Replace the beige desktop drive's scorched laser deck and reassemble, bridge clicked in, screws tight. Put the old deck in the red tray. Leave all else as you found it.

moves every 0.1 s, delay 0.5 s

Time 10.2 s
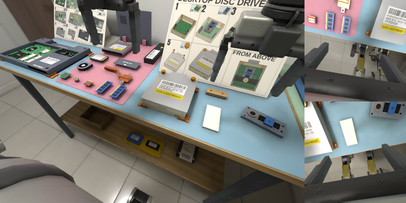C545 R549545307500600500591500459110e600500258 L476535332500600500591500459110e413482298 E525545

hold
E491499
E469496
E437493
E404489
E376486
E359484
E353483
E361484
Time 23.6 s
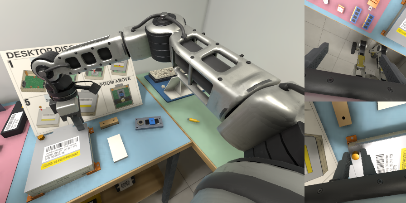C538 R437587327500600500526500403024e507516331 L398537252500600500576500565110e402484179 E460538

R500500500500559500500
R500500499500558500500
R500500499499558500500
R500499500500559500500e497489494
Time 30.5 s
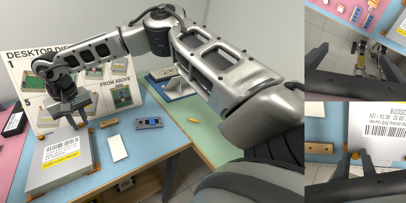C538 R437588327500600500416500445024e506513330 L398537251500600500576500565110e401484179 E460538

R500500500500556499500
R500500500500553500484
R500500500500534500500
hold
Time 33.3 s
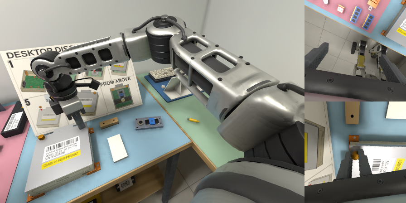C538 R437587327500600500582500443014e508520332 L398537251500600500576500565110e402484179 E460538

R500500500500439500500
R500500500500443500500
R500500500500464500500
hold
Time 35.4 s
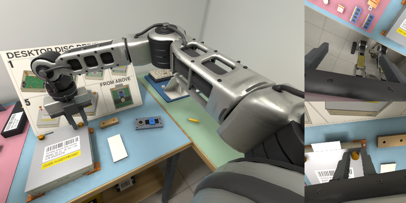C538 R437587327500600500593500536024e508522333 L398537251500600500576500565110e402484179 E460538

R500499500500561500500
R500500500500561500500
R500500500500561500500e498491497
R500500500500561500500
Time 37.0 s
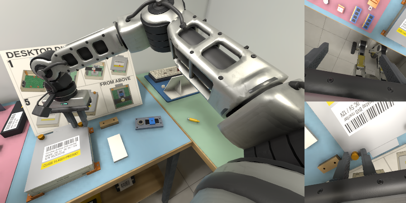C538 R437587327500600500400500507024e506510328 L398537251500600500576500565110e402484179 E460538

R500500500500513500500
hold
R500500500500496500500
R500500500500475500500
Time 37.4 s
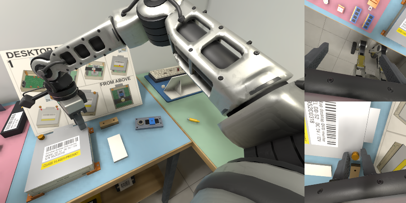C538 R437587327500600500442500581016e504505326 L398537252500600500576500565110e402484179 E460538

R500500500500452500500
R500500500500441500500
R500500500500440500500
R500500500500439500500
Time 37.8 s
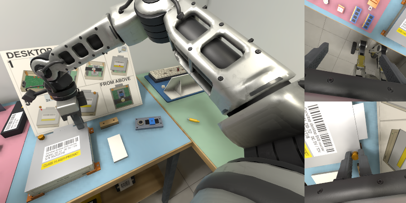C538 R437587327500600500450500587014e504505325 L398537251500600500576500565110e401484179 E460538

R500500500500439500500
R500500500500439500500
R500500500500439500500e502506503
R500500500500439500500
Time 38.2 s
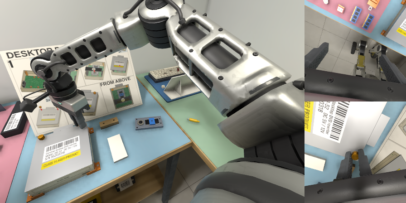C538 R437587327500600500404500527014e505509328 L398537251500600500576500565110e401484179 E460538

R500501500500439501500
R500501500500439501500
R500500500500439500500
R499501500500439500500
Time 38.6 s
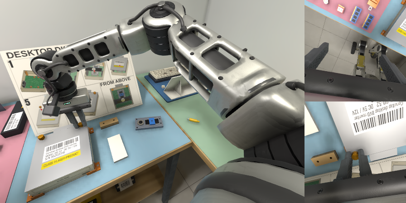C538 R437587327500600500419500441014e506513330 L398537251500600500576500565110e401484179 E460538

R499501500500439500500e501505501
R500501499500439500500
R500501499500439501500
R500501499500439500500
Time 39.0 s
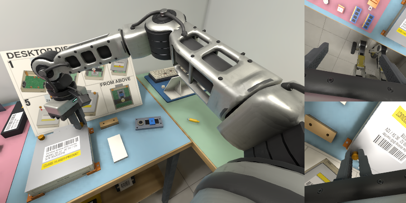C538 R437587327500600500495500400014e507517331 L398537251500600500576500565110e401484179 E460538

R500501499500439500500
R500501499500439500500
R500501499500439500500e500504501
R500501499500439500500
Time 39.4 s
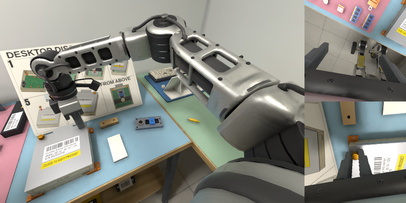C538 R437587327500600500575500434014e508519332 L398537251500600500576500565110e402484179 E460538

R500501499500439500500
R500501499500439500500
R500501499500443500500
R501501500500463500500
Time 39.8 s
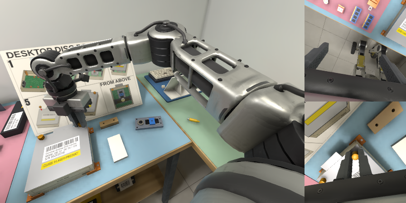C538 R437587327500600500599500517014e508522333 L398537252500600500576500565110e402484179 E460538

hold
hold
hold
R500501500500500500510
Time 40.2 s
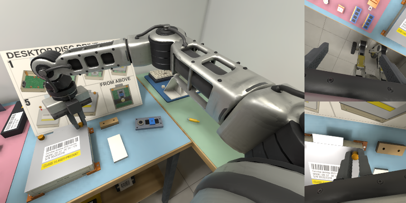C538 R437587327500600500550500587014e508524333 L398537251500600500576500565110e401484179 E460538

hold
R500500500
hold
R500499500500513500500e499495499
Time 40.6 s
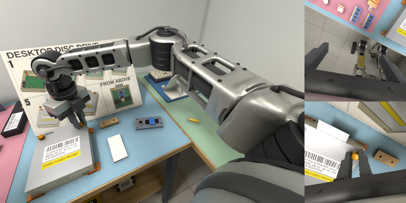C538 R437587327500600500539500592014e509524334 L398537252500600500576500565110e402484179 E460538

R500500500500537500500
R499500500500555500500
R500500500499560500500
R500500500499561500500
R500500500500561500500e499492498
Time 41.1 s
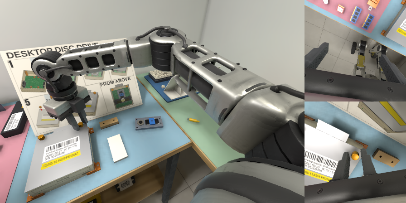C538 R437587327500600500541500591024e508524333 L398537251500600500576500565110e401484179 E460538

R500500500500561500500
R500499500500561500500
R500500500500561500500
R500500500500561500500
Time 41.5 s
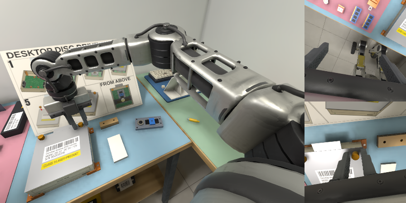C538 R437587327500600500593500537024e508522333 L398537251500600500576500565110e402484179 E460538

R500500500500561500500
R500500500500561500500e498491497
R500500500500561500500
R500499500499561500500
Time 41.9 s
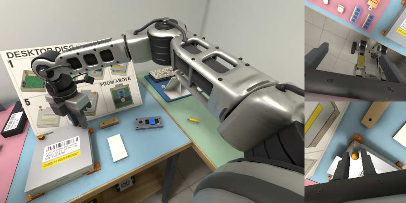C538 R437587327500600500587500450024e508519332 L398537251500600500576500565110e402484179 E460538

R500500500499561500500
R500500500500561500500
R500500500500561500500e498490496
R500500500500561500500
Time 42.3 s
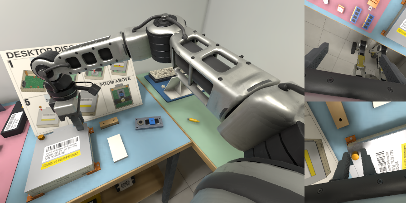C538 R437587327500600500515500401024e507516331 L398537252500600500576500565110e402484179 E460538

R500500500500561499500
R500500500500560499500
R500500500500560500500
R500499500500561500500
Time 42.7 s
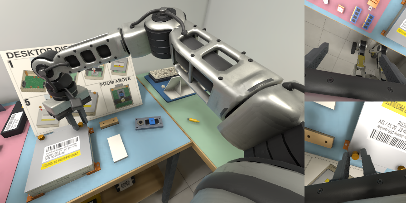C538 R437587327500600500432500426024e507513330 L398537251500600500576500565110e401484179 E460538

R500500500500561500500e496488493
R499500500500561500500
R500500499500548500484
R500500500500524500500
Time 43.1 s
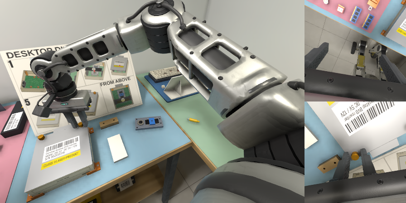C538 R437587327500600500400500506024e506510328 L398537251500600500576500565110e402484179 E460538

hold
R500500500
R500500500500486500500
R500500500500463500500
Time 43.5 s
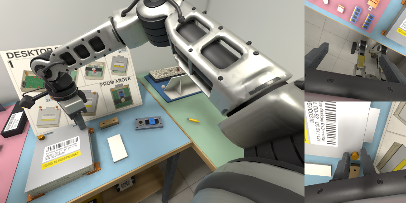C538 R437587327500600500441500581024e504506326 L398537252500600500576500565110e402484179 E460538

R500500500500446500500
R500500500500440500500
R500500500500439500500
R500500500500439500500
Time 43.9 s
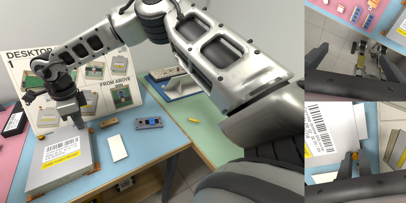C538 R437587327500600500450500586014e504506326 L398537251500600500576500565110e401484179 E460538

R500500500500439500500
R500500500500439500500e502507503
R500500500500439500500
R500500500500439500500
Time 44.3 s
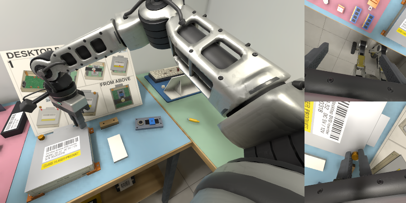C538 R437587327500600500403500526014e506510329 L398537251500600500576500565110e401484179 E460538

R499500500500439500500
R499500500500439500500
R500500500500439501500e502506503
R500500500500439501500
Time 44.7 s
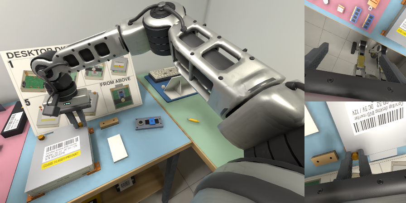C538 R437587327500600500419500441014e507514330 L398537251500600500576500565110e401484179 E460538

R500500500500439500500
R500500500500439500500
R500500499500439500500
R500500499500439500500e501504501
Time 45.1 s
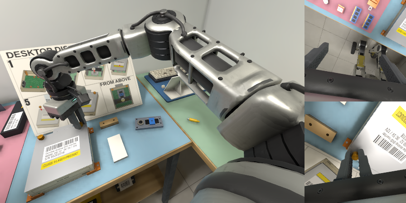C538 R437587327500600500496500400014e507517332 L398537251500600500576500565110e402484179 E460538

R500500499500439500500
R500500500500439500500
R500500500500439500500
R500500500500439500500e502503501
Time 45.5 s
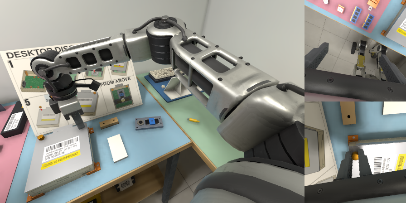C538 R437587327500600500575500434014e508520333 L398537251500600500576500565110e402484179 E460538

R500500500500439500500
R501500500500439500500
R501499500500452500500
R500497500500476500500
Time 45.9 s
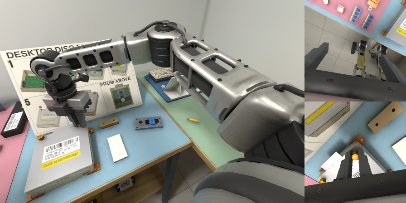C538 R437587327500600500598500518014e508522333 L398537251500600500576500565110e402484179 E460538

R500496500
hold
R500499500500500500500
hold
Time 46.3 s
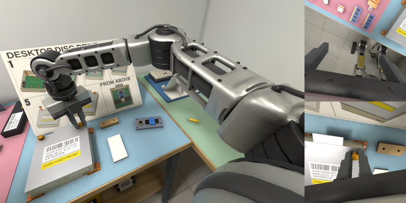C538 R437587327500600500549500587014e509524333 L398537251500600500576500565110e402484179 E460538

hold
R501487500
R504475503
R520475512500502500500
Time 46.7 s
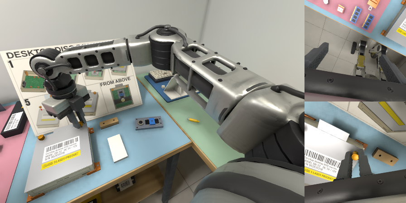C538 R437586327500600500539500592014e508524333 L398537251500600500576500565110e402484179 E460538

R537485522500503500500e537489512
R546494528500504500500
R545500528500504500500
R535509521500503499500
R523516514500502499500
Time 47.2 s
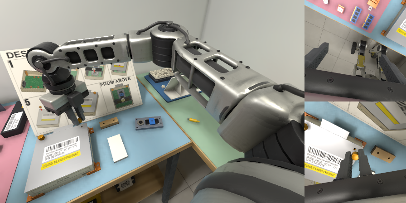C538 R438579328500600500539500592015e512520335 L398537252500600500576500565110e402484179 E460538

R511523506
R504525502
R500523501
R500519500
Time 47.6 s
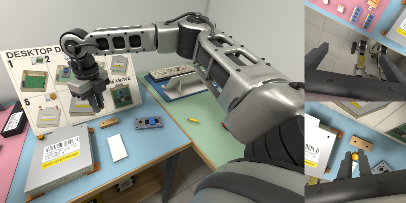C538 R457577339499600500544500590014e530519339 L398537252500600500576500565110e401484179 E460538

R500511500
R500504500
hold
hold
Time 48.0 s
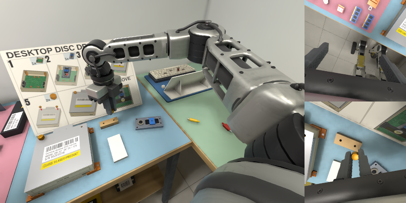C538 R461586342500600500545500589014e533524340 L398537251500600500576500565110e402484179 E460538

R498504500
R498508499
R499510499
R500508500
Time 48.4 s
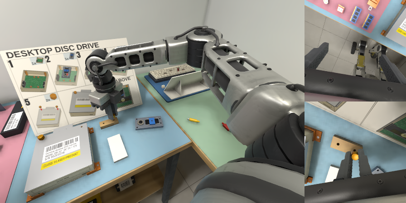C538 R461591342500600500545500589014e532525341 L398537251500600500576500565110e402484179 E460538

hold
hold
hold
R500501500500500500512
hold
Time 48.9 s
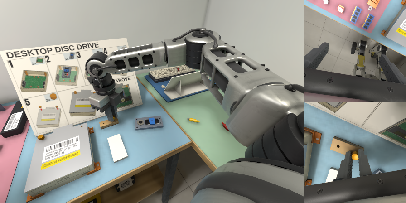C538 R460594342500600500545500589014e532527341 L398537251500600500576500565110e402484179 E460538

hold
hold
R499493500
R499480500e501488499
R497468499500505500500e500483498
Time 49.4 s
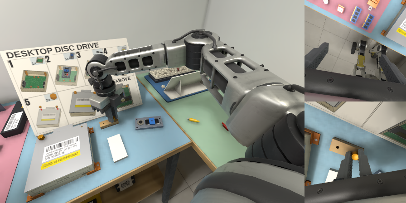C538 R460594342500600500545500589026e532527341 L398537252500600500576500565110e402484179 E460538

R494464496500514500500e496482497
R490471494499529500500e491484496
R487484492499544500500e487489496
R485495491500554499500
